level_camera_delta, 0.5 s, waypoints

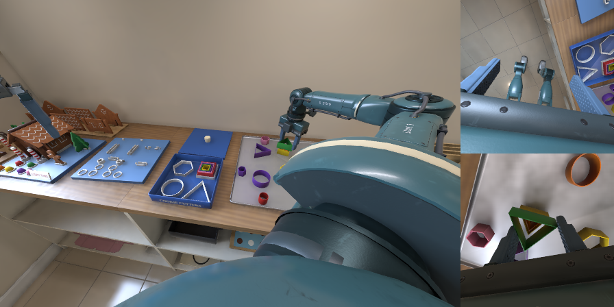R 260 412 560, 1 100 -1, 57 -1 -82, 59. L -385 157 211, 0 100 0, 70 0 72, 110. Base. Head -46 40. Camera 480, 0 64 76, 100 0 0

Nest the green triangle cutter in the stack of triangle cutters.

R500519498500501500496 B500500500
